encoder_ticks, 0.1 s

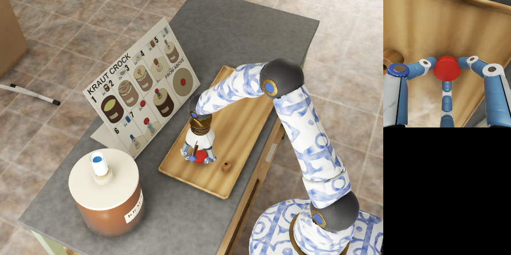R joints 32 39 15 108 -15 35 13, 486 -150 878, 1 1 -100, 94 -34 1, 40, tips 0 -28 146, 24 14 146, -24 14 146. Torso joints 570. Base. Camera 154 560 2068, 27 -54 -80, -90 -43 -2
2407,2488,2219,3271,1872,2450,2193,40,0,-28,146,24,14,146,-24,14,146,570,0,0,2048

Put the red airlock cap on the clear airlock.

2411,2444,2237,3266,1888,2500,2180,25,0,-15,142,7,4,139,-8,5,139,570,0,0,2048
